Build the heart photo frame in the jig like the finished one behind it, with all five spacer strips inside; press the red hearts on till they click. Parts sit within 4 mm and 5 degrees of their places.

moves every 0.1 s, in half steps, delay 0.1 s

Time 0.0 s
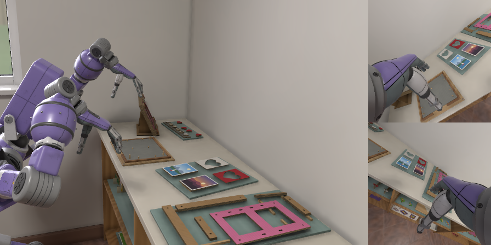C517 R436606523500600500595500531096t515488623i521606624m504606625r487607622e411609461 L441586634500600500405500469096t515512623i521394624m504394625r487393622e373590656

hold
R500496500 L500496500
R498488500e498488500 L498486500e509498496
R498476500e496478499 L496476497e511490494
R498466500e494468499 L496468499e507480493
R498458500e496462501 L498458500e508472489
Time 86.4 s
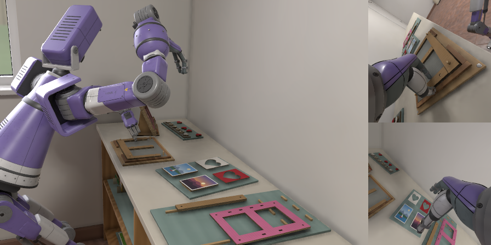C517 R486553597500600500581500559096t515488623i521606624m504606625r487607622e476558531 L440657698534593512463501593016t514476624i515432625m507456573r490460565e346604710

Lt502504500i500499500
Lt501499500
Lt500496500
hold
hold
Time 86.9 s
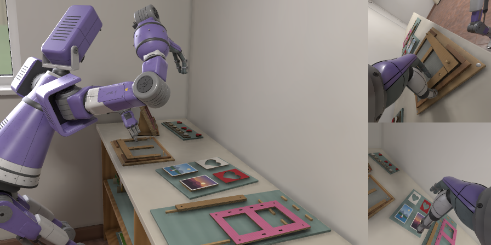C517 R486553597500600500581500559096t515488623i521606624m504606625r487607622e476558531 L440657698534593512463502593024t515482624i515428625m507456574r490460566e346604710

R507512521500496500500e501500502 L500480500t500498500
R516524541500492500500e502500504 L500462500500496500500
R523534560500488500500e502496510 L496456502499486503500t500498500
R528540571500484500500e508500523 L492458501498476505500
R531548582500480500500e516514537 L485458506498470505500
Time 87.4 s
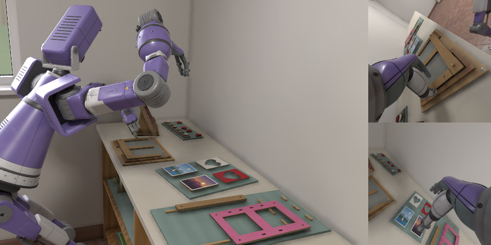C517 R489557604500600500577500563096t515488623i521606624m504606625r487607622e477558532 L440651698532594513458502591021t515479624i515428625m507456574r490460566e344601711

R532552589502478499500e518518547 L481462506497468503500
R535554592502478499500 L477464508495466504500
R535552592502476499500 L475466508495466504500
R535552592500474500500 L474470511495466504500
R535552592500474500500 L472472512495466504500
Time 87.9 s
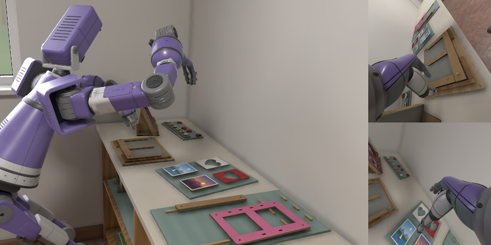C517 R498571628500600500563500578096t515488623i521606624m504606625r487607622e481562545 L434640700523595519433501574021t515478624i515428625m507456574r490460566e336594711

R535554592502476499500 L472474512495466504500
R534552590502478499500 L474476511497466503500
R533550586502478499500 L473476509495466504500
R530546579502480499500 L473476509494468502500
R526540570502484499500 L474478511494468502500
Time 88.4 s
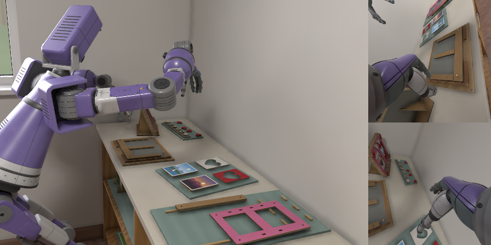C517 R508585652500600500544501590096t515488623i521606624m504606625r487607622e483568565 L426633703513597521413501548021t515478624i515428625m507456574r490460566e327589710

R522534560502488499500 L474476511494466502500
R517526545502492499500 L474476511494466502500
R512518534501494497500 L473476509494466502500
R507510521499496498500 L473476509494466501500
R504506509500498500500 L474478511494466501500
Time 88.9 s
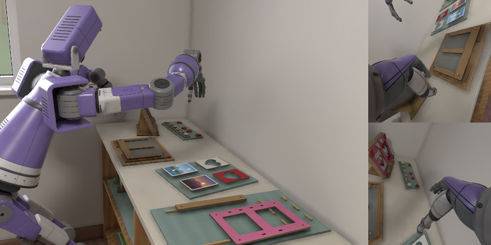C517 R514593667500600500534500594096t515488623i521606624m504606625r487607622e481571580 L419627706505598519402501519021t515478624i515428625m507456574r490460566e320584708

R502502504 L474478511494466501500
L474478511496468500500
L473478509494468501500
L472476512494466501500
L474476511496466500500
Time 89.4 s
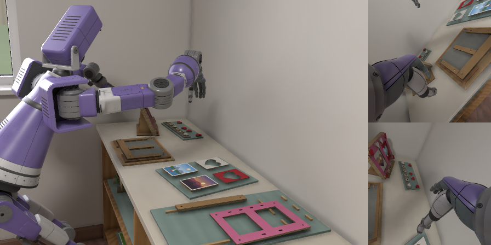C517 R514594668500600500533500595096t515488623i521606624m504606625r487607622e480571581 L411621709499599514401501487021t515478624i515428625m507456574r490460566e314580706

L474476511496466500500
L472476512495468498500
L471476513495468498500
L472476510495466498500
L472476510495466498500
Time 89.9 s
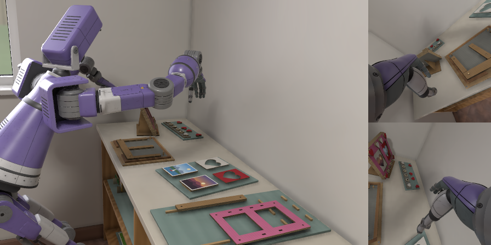C517 R514594668500600500533500594096t515488623i521606624m504606625r487607622e480571581 L404614712497600508410501456021t515478624i515428625m507456574r490460566e309577703

L471474513495468498500
L469474513495468498500
L469474513497468497500
L470476511497470497500
L473478509497476497500
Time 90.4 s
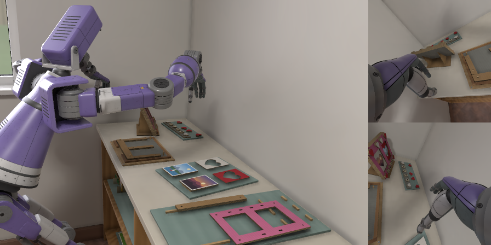C517 R514594668500600500533500594096t515488623i521606624m504606625r487607622e480571581 L396607715498600503428501430021t515478624i515428625m507456574r490460566e305574700

L476480510497478499500
L480484509497482499500e495502498
L483486507499486498500e497504497
L491492504
L497498499500498500500
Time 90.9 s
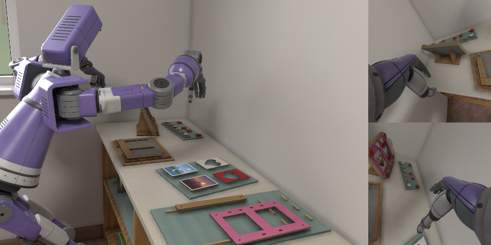C517 R514594668500600500533500594096t515488623i521606624m504606625r487607622e480571581 L390602718500600500443500418021t515478624i515428625m507456574r490460566e302573698

hold
L500500500
hold
Rt500497499i500504498m500502499
Rt499489495i500513494m500508496r500505498
Rt499482489i500519488m500513491r500509494
Rt502480486i500519487m500515489r500518488
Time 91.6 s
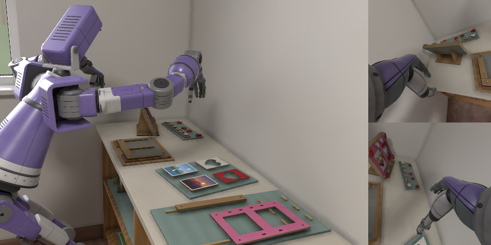C517 R514594668500600500533500594096t515484622i521609623m504609624r487608621e480571581 L389601718500600500444500417021t515478624i515428625m507456574r490460566e302573698

Rt502487488i500513488m500515488r500518486
Rm500511492
Rt498498497m500506495r500507494
Rt499499499
R500502496t499502502i500496503m500497503r500498503
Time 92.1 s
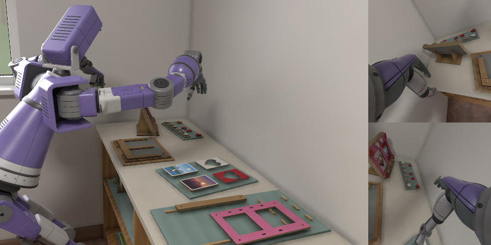C517 R514594668500600500533500594096t516464606i521630607m504629609r487629605e480571581 L389601718500600500444500417021t515478624i515428625m507456574r490460566e302573698

R502510480500502500500t500504505i500494505m500496504r500495504
R503522462500506500500m500495504r500494505
R504532444501512502500t500504504i500495504m500495504r500495504
R507540430501514502500t500503503
R507546421501516502500t500503502i500499501m500499500e511526408
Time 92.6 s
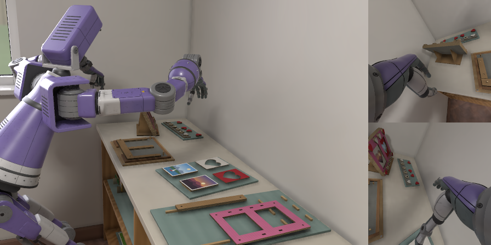C517 R515598661500600500537500593096t515468611i521624612m504624613r487625610e483575572 L389601718500600500444500417021t515478624i515428625m507456574r490460566e302573698

R507550414501518502500t500509505i500494503m500497501
R506550413501520502500t500501500i500499500m501500500
R506550413501522502500t500505502i500496502m500497502
R507550414501522502500t500497498i500503499m500501500
R508550414501520502500t500497498
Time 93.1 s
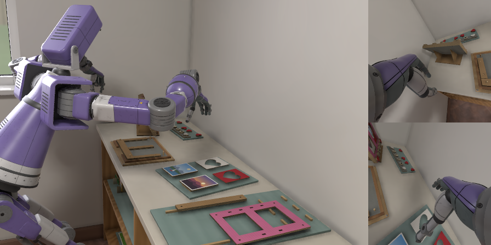C517 R516612637499600502553499585096t515474615i521619615m504621615r487623611e483583547 L389601718500600500444500417021t515478624i515428625m507456574r490460566e302573698

R508552412501522502500
R507552410501522502500
R506550413501522502500
R506550413501522502500
R506552413501520502500
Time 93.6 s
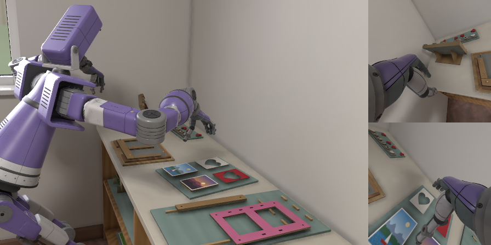C517 R518625614499600504570498572096t514472614i521621614m504622615r487623611e476587524 L389601718500600500444500417021t515478624i515428625m507456574r490460566e302573698

R508552412500520500500
R507548416500518500500
R505542426501516502500
R504538433501514502500
R502532445500512500500
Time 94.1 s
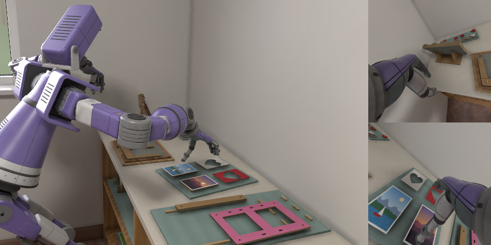C517 R519639591499600505581498558096t514472614i521622614m504622615r487623611e465585507 L389601718500600500444500417021t515478624i515428625m507456574r490460566e302573698

R503526455500508500500
R504518468500506500500
R502512480
R501506491
hold
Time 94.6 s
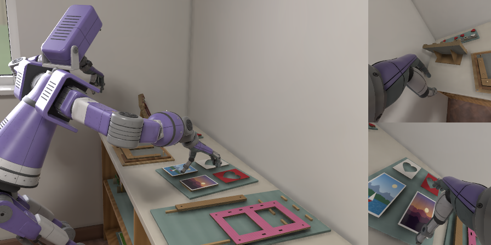C517 R520645580499600505585498552096t514472614i521622614m504622615r487623611e460582502 L389601718500600500444500417021t515478624i515428625m507456574r490460566e302573698

hold
hold
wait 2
R501522502
R501544502
R498552501
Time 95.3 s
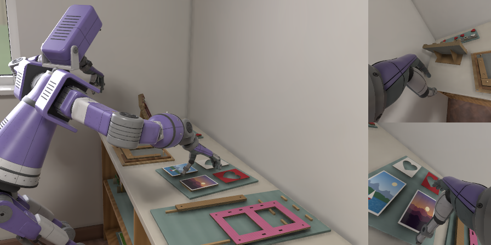C517 R520648580499600505585498552096t514472614i521622614m504622615r487623611e460582502 L389601718500600500444500417021t515478624i515428625m507456574r490460566e302573698

R500548500
R500538500
R500528500
R500516500
hold
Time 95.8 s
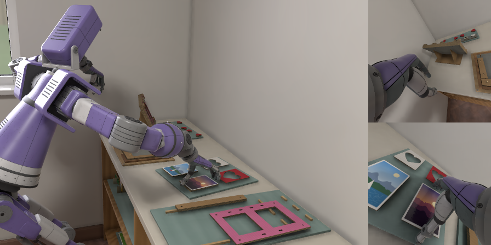C517 R520659580499600505585498552096t514472614i521622614m504622615r487623611e462586504 L389601718500600500444500417021t515478624i515428625m507456574r490460566e302573698

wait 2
Rt501505503i500494504m500495504r500495504
hold
Ri500494504m500495504r500494504
Ri500495503m500495503r500494504
Rt500501501i500495503m500495503r500494504
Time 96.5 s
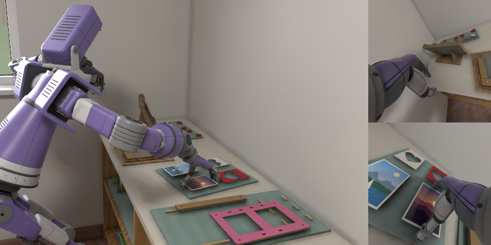C517 R520659580499600505585498552096t515476616i521616618m504617619r488618615e462586504 L389601718500600500444500417021t515478624i515428625m507456574r490460566e302573698

Rt500502501i500499501m500495503r500494503
Rt500499500i500501499m500495503r500493503
Rt500501501i500498501m500499500r500498500
Rt499502500m500500499r500499500
hold
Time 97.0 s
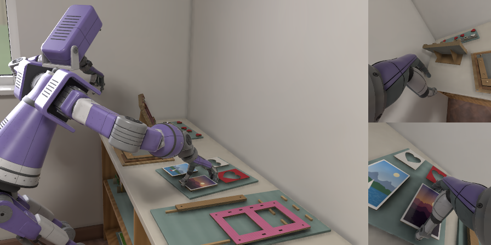C517 R520659580499600505585498552096t516476617i521614620m504612623r487612619e462586504 L389601718500600500444500417021t515478624i515428625m507456574r490460566e302573698

Rr500501500
Rt498501501r500499500
hold
hold
R500480500
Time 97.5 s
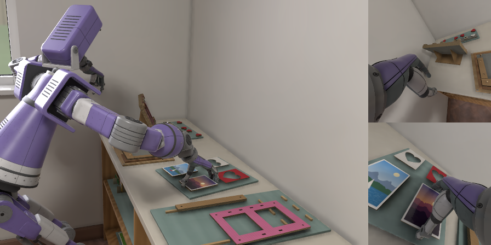C517 R520659580499600505585498552096t515477617i521613620m504614621r487613618e462586504 L389601718500600500444500417021t515478624i515428625m507456574r490460566e302573698

R498458505
R487444521500502500500t501501500r501500500
R473444542
R459458566500502500500e520504522
R447476584500502500500
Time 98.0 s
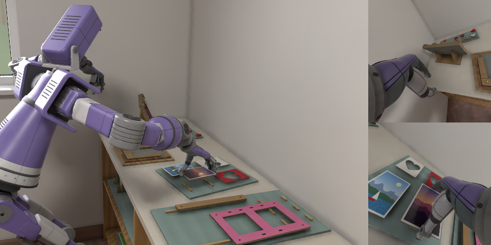C517 R517649584499600505586498551096t516477617i521613620m504614621r488613618e462584504 L389601718500600500444500417021t515478624i515428625m507456574r490460566e302573698

R442490588500504500500
R440498589500504500500
R440500589500504500500
R441500591500504500500e539534581
R439500592500504500500e537532591
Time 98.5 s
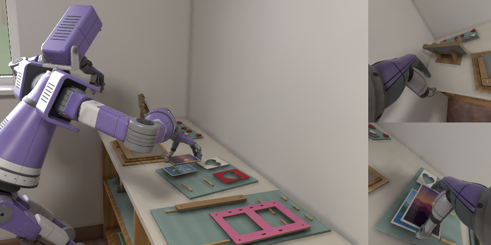C517 R502645608499600505588498548096t516477617i521613620m504614621r488614618e472592518 L389601718500600500444500417021t515478624i515428625m507456574r490460566e302573698

R440500589500504500500e530534596
R440500589e524532601
R442500588500504500500e517528606
R441500591500504500500e511526611
R442500588500504500500e501524613
